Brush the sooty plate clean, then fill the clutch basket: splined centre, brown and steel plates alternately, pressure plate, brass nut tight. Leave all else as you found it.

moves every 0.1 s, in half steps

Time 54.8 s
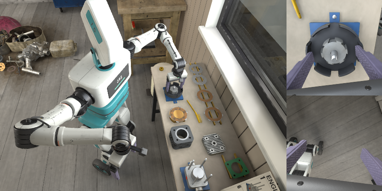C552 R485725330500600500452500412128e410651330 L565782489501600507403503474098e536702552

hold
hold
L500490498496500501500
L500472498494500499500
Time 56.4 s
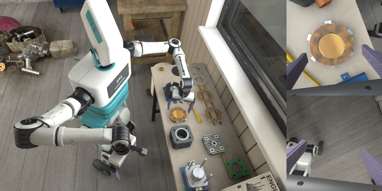C552 R485725330500600500452500412128e410651330 L567781440497600499402498520128e557707515

L502504479
L502502491498502498500
hold
hold
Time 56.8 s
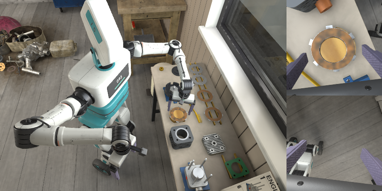C552 R485725330500600500452500412128e410651330 L567782438498600498403498522128e557707513

L500500502
L500512502502500498500
L502524502503500497500
L502532502
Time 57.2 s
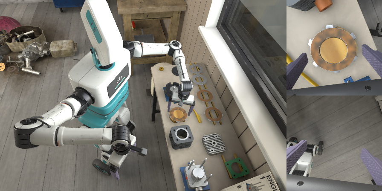C552 R485725330500600500452500412128e410651330 L568785438499600499403499522128e557708512

L504532501502498498500
L502524500
L500516500
hold
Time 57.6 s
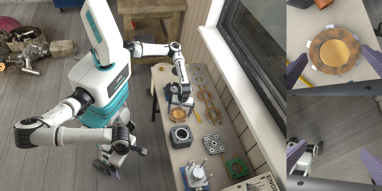C552 R485725330500600500452500412128e410651330 L568790438500600500402500521128e557711511

hold
L500500500500500500460
L500500500500500500460
L500500500500500500460
hold
L500500500500500500460
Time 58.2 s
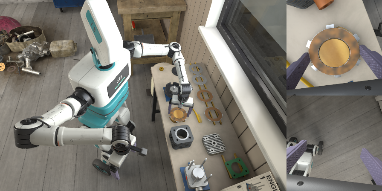C552 R485725330500600500452500412128e410651330 L568790438500600500402500521118e557711512

L500500500500500500490
L500500500500500500490
L500500500500500500490
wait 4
L500480500
L499458504
L498436521500496500500
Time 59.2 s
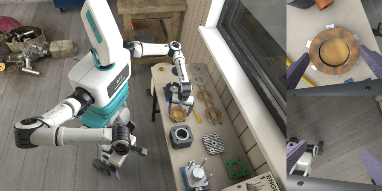C552 R485725330500600500452500412128e410651330 L568786438500600500402500521118e557709512

L497426544500490500500
L495436571500486500500
L493452590500482502500e471472584
L493462600500482502500e462472588
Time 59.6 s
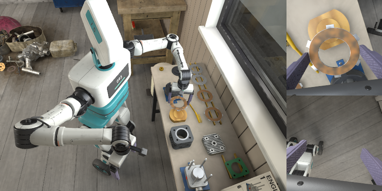C552 R485725330500600500452500412128e410651330 L567772453500600499401501511118e553703527

L493470602502482502500
L492480604502482502500
R500498500 L492488604502482500500
L493500602500482500500
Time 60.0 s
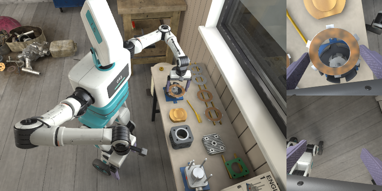C552 R485725330500600500452500412128e410651330 L566767475500600500400500498118e541700547

L493516592500482502500
L495540560502486502500
L499560525502492500500
L501554504
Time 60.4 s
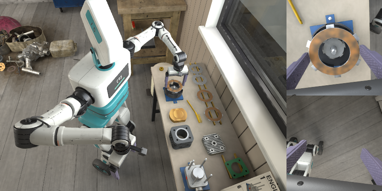C552 R485724330500600500452500412128e410651330 L565775489500600500401500487118e532700556

L500534500
L500516500
hold
hold
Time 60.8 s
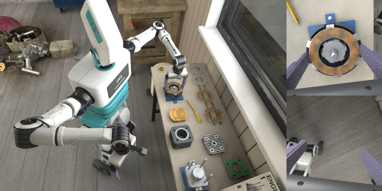C552 R485724330500600500452500412128e410651330 L565780489500600500401500487118e532701555

hold
hold
hold
L500498498
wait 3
L502502500
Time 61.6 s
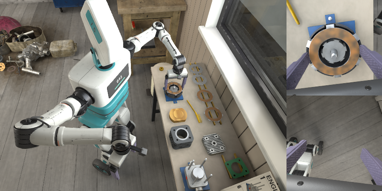C552 R485724330500600500452500412128e410651330 L565780489500600500401500487118e532701555

L502504500500498500510
L500504500500498500509
hold
hold
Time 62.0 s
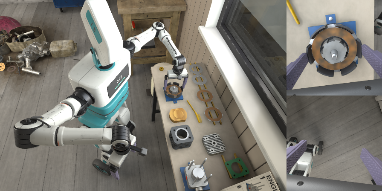C552 R485724330500600500452500412128e410651330 L565781489500600500401500486127e532701555

hold
hold
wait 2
L502480502
L507460505500498500500
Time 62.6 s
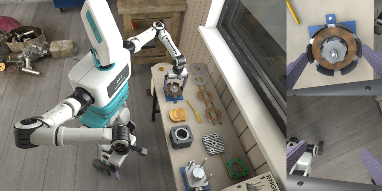C552 R485724330500600500452500412128e410651330 L565780489500600500401500486127e532701555

L528448516498486498500
L554450531495474497500
L577466545493468497500
L589488552493466497500
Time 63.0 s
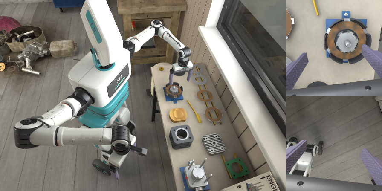C552 R485724330500600500452500412128e410651330 L576769495502600497405501470127e530699557

L593508554493466495500
L593522554492466493500
L591534552495466495500
L589540552495466495500
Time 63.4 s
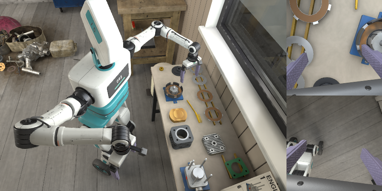C552 R485724330500600500452500412128e410651330 L596773507505600492416501446127e532700556

L589544550494466493500e524506480
L589544550494466493500e529508473
L581538546495470495500e532510469
L568534541497474495500
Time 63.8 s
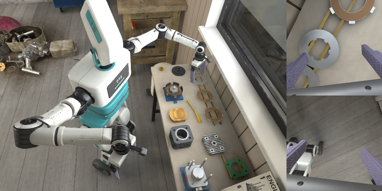C552 R485724330500600500452500412128e410651330 L612781516510599490430500429127e538702550

L551524528499480494500
L532516518499488496500
L516508507
hold
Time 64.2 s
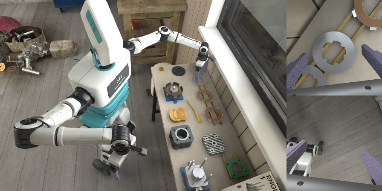C552 R485724330500600500452500412128e410651330 L622786522513599489439500421127e541704546

hold
hold
L500512502
L502526502
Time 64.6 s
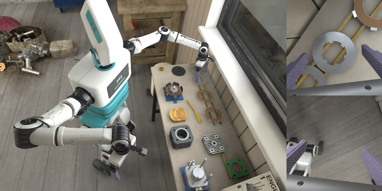C552 R485724330500600500452500412128e410651330 L622787522514598490439500421127e541704546

L502532502
L500532502
L500524502
L498516500
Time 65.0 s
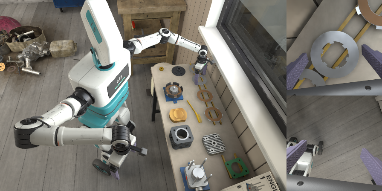C552 R485724330500600500452500412128e410651330 L622793522514599490439500421127e542707544

L500508500
hold
hold
L500500500500498500460
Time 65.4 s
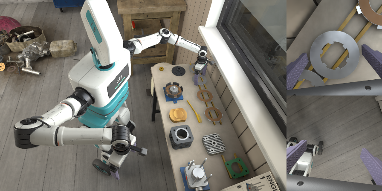C552 R485724330500600500452500412128e410651330 L622794522514598489439500421127e542707544

L500500500500498500460
L500500500500500500460
L500500500500500500460
L500500500500500500490
L500500500500500500490
L500500500500500500490
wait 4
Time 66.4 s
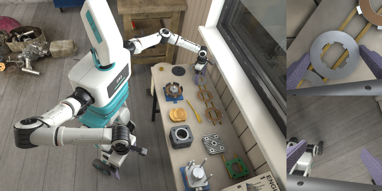C552 R485724330500600500452500412128e410651330 L622794522514598490440500420116e542707544

L498480498
L491458496
L475438487500496500500
L454430475500492500500
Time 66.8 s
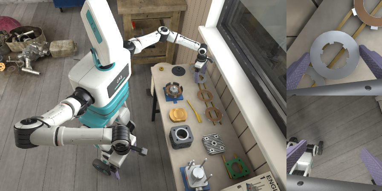C552 R485724330500600500452500412128e410651330 L620786521514598490441500420116e539704548

L432442461500488500500
L418460450498486502500
L412470445498486502500
L412470445498486502500
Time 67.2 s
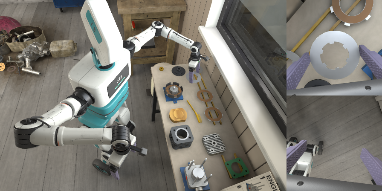C552 R485724330500600500452500412128e410651330 L603776511516598492449501414116e530700557

L412470445498486502500
L412472443498486502500
L410476444498486502500
L410482444498486502500
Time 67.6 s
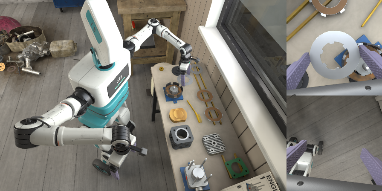C552 R485724330500600500452500412128e410651330 L587771501517598493457501410116e524698561

L410492444498486502500
L414504445500486502500
L443530461500490502500
L473554481498494502500
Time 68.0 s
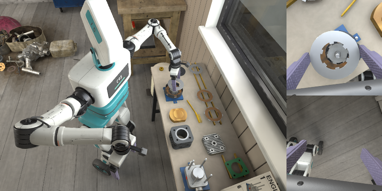C552 R485724330500600500452500412128e410651330 L567771489517598495468501405116e525699560

L491554496
L498536500
L500516500
hold
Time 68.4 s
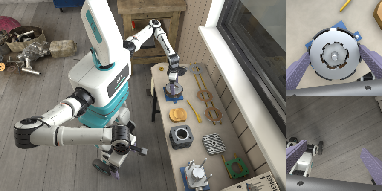C552 R485724330500600500452500412128e410651330 L566780488516598494469500405116e526700560

hold
L500502500
L500504498
hold
hold
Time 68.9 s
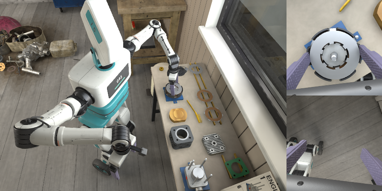C552 R485724330500600500452500412128e410651330 L566781488516598494469500405116e526700560

hold
hold
L500500502
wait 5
L500498500500500500510
L500498500500500500509
hold
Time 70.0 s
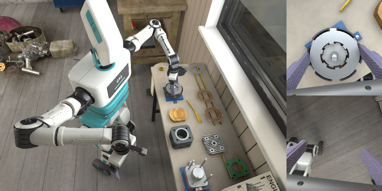C552 R485724330500600500452500412128e410651330 L566781488516598494469500405116e526700560

hold
hold
hold
hold
hold
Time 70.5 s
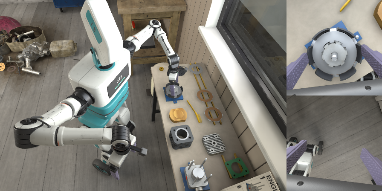C552 R485724330500600500452500412128e410651330 L566780488516598494469500405125e526700560

L506484499500498500503
L516470499
L548478494501490504500
Re500500500 L582496491502482508500e551504460
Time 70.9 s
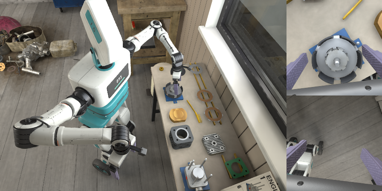C552 R485724330500600500452500412128e410651330 L571776488516599495472500404128e528700558

L600510489502478510500
L606514487502478508500
L602522488500478508500
L602524488500476508500
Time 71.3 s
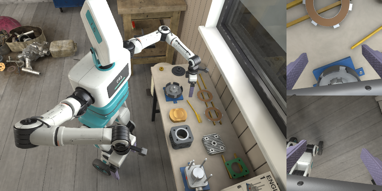C552 R485724330500600500452500412128e410651330 L596780485508600498491499400128e542702545

L604524488502476508500
L602524488501476506500
L592522490501478506500
L580518493501482504500
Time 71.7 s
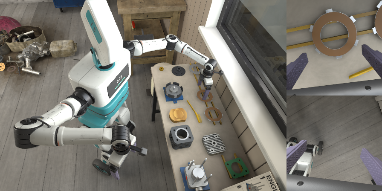C552 R485724330500600500452500412128e410651330 L617784482501600499508499400128e553706526

L558514494500488502500
L534512497502492502500
L516508499
hold
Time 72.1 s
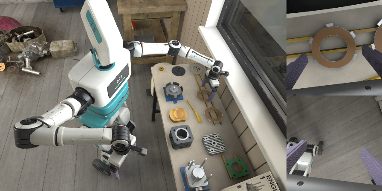C552 R485724330500600500452500412128e410651330 L624786481499600500513500401128e557708513

hold
hold
hold
hold
L500502502
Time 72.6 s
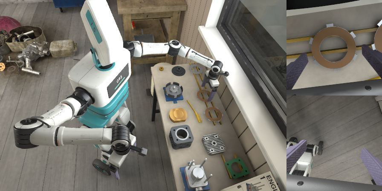C552 R485724330500600500452500412128e410651330 L624786481500600500513500401128e557708514

hold
hold
hold
L500512500
L500524500
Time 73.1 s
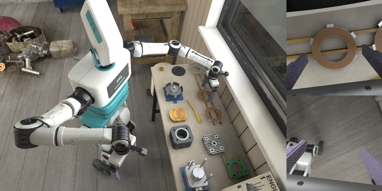C552 R485724330500600500452500412128e410651330 L624786481500600500513500401128e557709513

L500532500
L500532500e499510494
L500526500e499504494
L500516500
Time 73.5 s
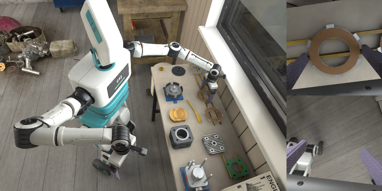C552 R485724330500600500452500412128e410651330 L624794481500600500513500401128e557711512

hold
hold
L500504502500500500460
L500504502500500500460
L500504500500500500460
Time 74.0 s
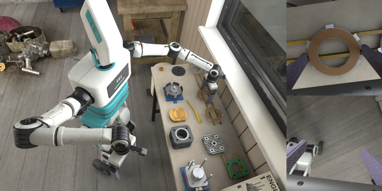C552 R485724330500600500452500412128e410651330 L624794481500600500513500401127e557711511

L500504500500500500460
L500504502500500500490
L500504502500500500490
L500504502500500500490
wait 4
L498486500
L494464501500498500500
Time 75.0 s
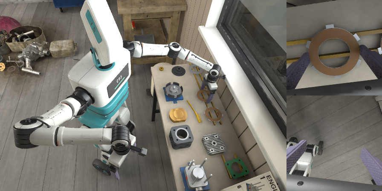C552 R485724330500600500452500412128e410651330 L624794481500600500513500401118e557711512

L480438502500494500500
L458426503500488500500
L434434506498482500500
L416448510498478502500
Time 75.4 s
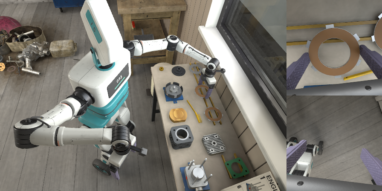C552 R485724330500600500452500412128e410651330 L617781482501600500520500402118e554705526

L406458512498478502500e463478577
L402462511500478502500e463478567
L400468511501478504500
L400472511499478504500
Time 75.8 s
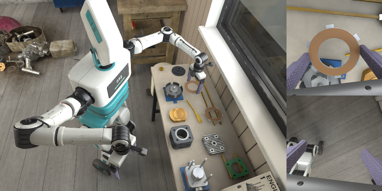C552 R485724330500600500452500412128e410651330 L595771485501600500538500407118e545700541

L400480511498476502500
L398488512500476502500
L398504512500476502500
L408518512498478502500
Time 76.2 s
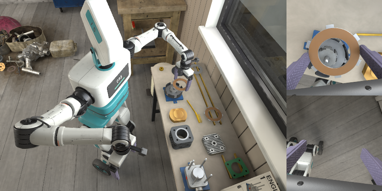C552 R485724330500600500452500412128e410651330 L575768487501600500552500414118e535699553

L442540506498484502500
L474556504501490504500
L492550502500496502500
L498532498
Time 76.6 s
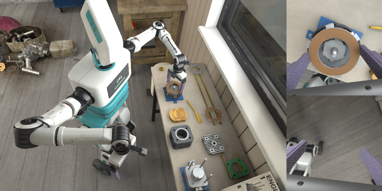C552 R485724330500600500452500412128e410651330 L565778489500600500561500420118e532701555

L500516500
hold
hold
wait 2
L500498500
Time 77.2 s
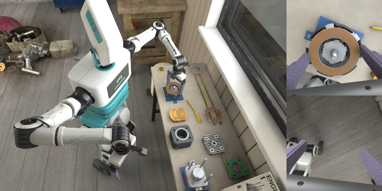C552 R485724330500600500452500412128e410651330 L565781489500600500560500420118e532701555

hold
L500498500
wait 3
L500502500
L500504500500500500510
L500504500500500500509
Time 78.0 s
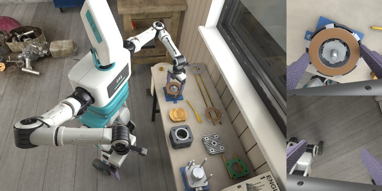C552 R485724330500600500452500412128e410651330 L565781489500600500560500420118e532701555

hold
hold
hold
hold
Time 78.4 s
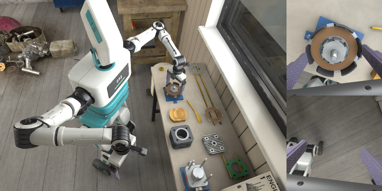C552 R485724330500600500452500412128e410651330 L565781489500600500561500420127e532701555

L503482503
L511466512
L530472536500502500500
L553488564500504500500
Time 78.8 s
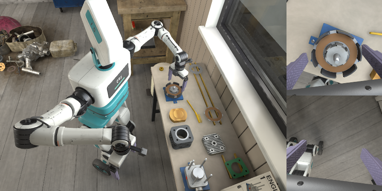C552 R485724330500600500452500412128e410651330 L569776494500600500560500420127e530700557

L564500580500504502500
L569506583500504500500
L569510581500506500500
L569514583502506500500
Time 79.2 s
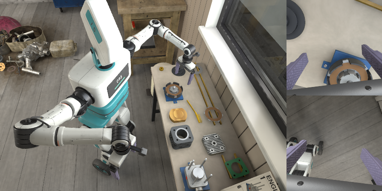C552 R485724330500600500452500412128e410651330 L585777512499600499556500417127e527699559

L569516583502504498500
L567518582502504498500
L567520582502506498500
L569520581502506500500e530504479
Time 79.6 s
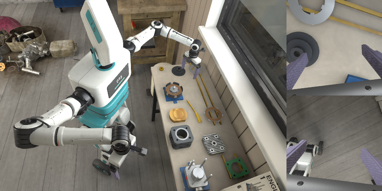C552 R485724330500600500452500412128e410651330 L599782531499600499553500415127e530700557

L569518581502506500500
L570516579
L563518572502504498500
L554516562502504498500
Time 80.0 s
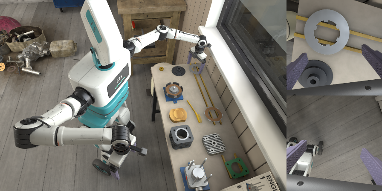C552 R485724330500600500452500412128e410651330 L613785547499600499551500414127e539703549

L538510545502504498500
L524506527
L513504512
L505502503
